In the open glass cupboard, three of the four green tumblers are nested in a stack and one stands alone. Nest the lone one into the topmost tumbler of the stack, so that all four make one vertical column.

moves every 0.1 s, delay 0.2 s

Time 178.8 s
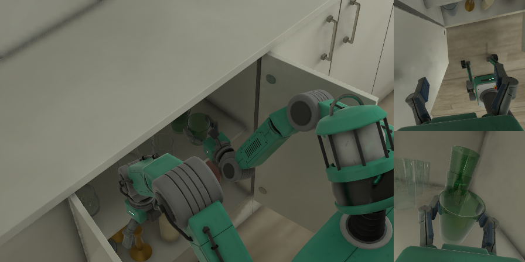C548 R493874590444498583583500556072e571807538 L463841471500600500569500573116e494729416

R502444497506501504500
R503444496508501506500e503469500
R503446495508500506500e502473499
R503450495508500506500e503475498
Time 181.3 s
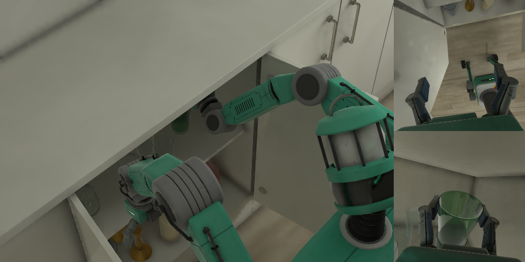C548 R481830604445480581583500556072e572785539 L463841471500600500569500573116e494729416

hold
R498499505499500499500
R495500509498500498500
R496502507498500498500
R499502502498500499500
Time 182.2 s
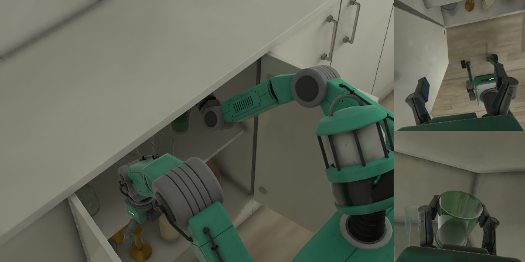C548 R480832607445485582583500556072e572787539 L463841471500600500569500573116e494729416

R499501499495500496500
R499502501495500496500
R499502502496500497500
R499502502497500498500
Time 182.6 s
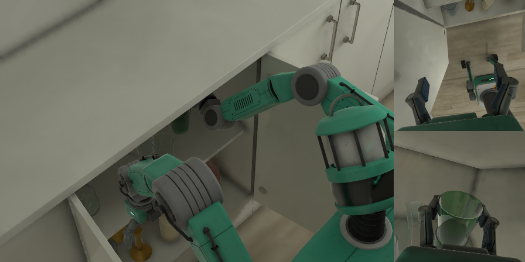C548 R480834607444492582583500556072e572784539 L463841471500600500569500573116e494729416

R498502502496500498500
R498502502496500497500
R499500501497500498500
hold
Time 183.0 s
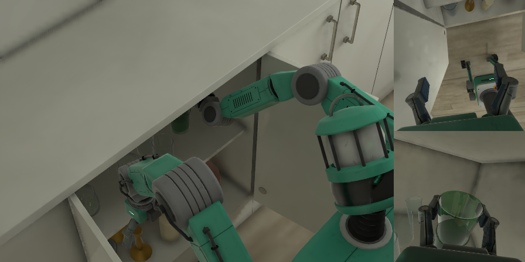C548 R479836609444498583583500556072e572784539 L463841471500600500569500573116e494729416

hold
hold
R502501500498500501500
R502504501496500502500
R502507501496500501500
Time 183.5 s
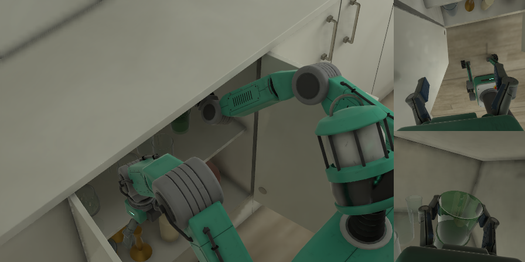C548 R478836609444500583583501556072e572784539 L463841471500600500569500573116e494729416

R502507500497500500500
R501507500
hold
hold
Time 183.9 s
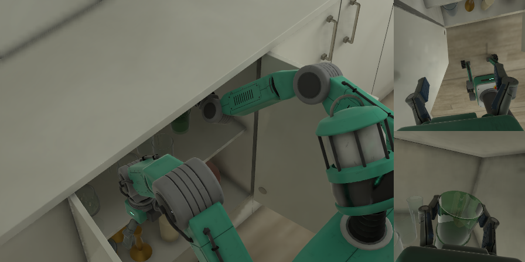C548 R479837610444502583583506556072e573784540 L463841470500600500569500573116e494729416

hold
R501507499500500499524
hold
hold
hold
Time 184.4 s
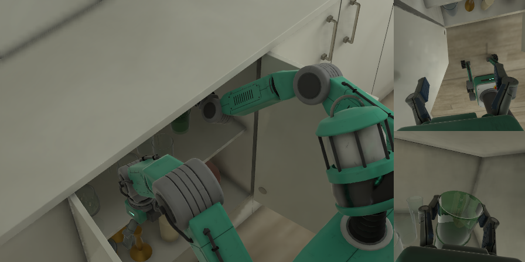C548 R479837610444502583583506556072e573785540 L463841470500600500569500573116e494729416

hold
R501496498
R504497494
R509497487
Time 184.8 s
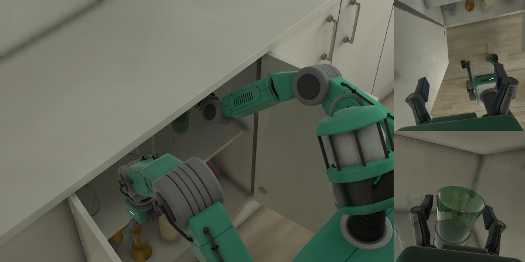C548 R479839610444503583583505556096e573786540 L463841471500600500569500573116e494729416

R516497478
R522497470
R525498465
R526499463
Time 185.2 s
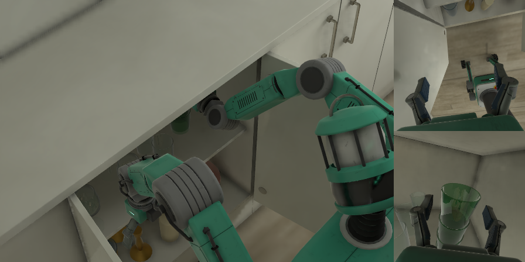C548 R483839603444503583583505556096e575781541 L463841471500600500569500573116e494729416

R526502463e505486500
R526504465e502491499
R522504469e501495499
R517503476e500498499
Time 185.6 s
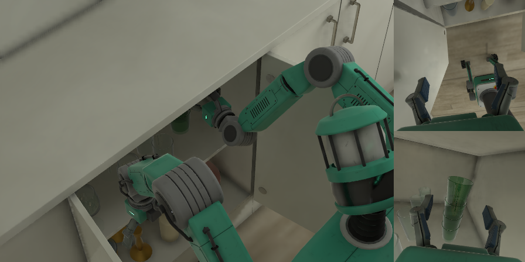C548 R494839588444504582582505556096e579772542 L463841471500600500569500573116e494729416

R511502484
R505500492
hold
hold
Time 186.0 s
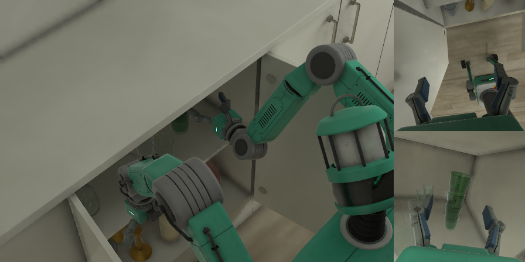C548 R500841579444503583583505556096e580770542 L463841471500600500569500573116e494729416

hold
hold
hold
hold
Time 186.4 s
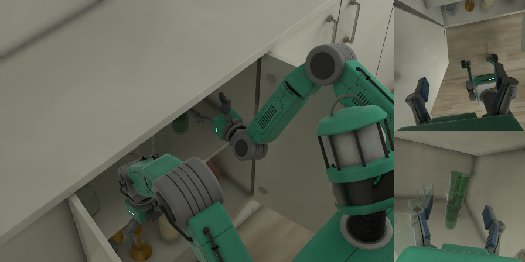C548 R500841579444503583583505556096e580770542 L463841471500600500569500573116e494729416

hold
hold
hold
hold
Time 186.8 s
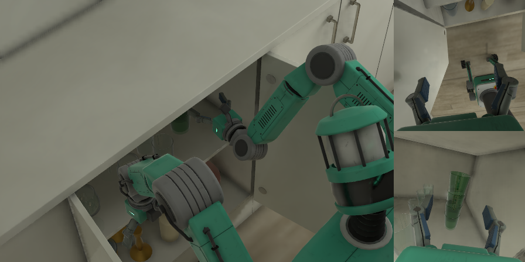C548 R500841579444503583583505556096e580770542 L463841471500600500569500573116e494729416

done
